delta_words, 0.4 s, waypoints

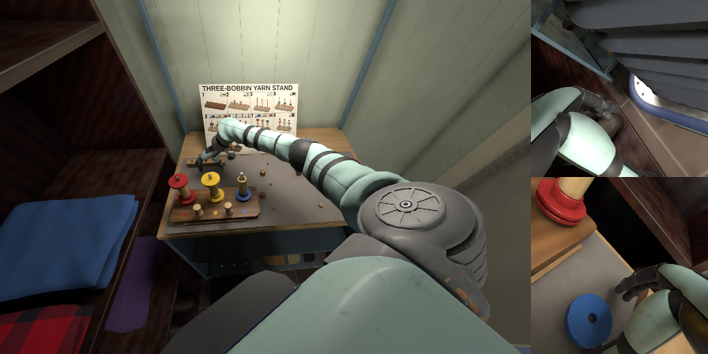R -201 561 497, 0 100 0, -100 0 -9, 70, tips 13 -2 105, 20 80 105, 6 80 105. L -211 969 -208, 4 96 -28, 13 -28 -95, 81, tips 13 10 103, 18 -89 104, 3 -90 105. Base. Head -36 48. Camera 1436, 3 77 63, 100 -4 0

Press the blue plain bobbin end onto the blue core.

R right 1 down 25 near 11 tipaway 0 close 1t500501500i500500500m500500500 L right 0t500500500 B500500500
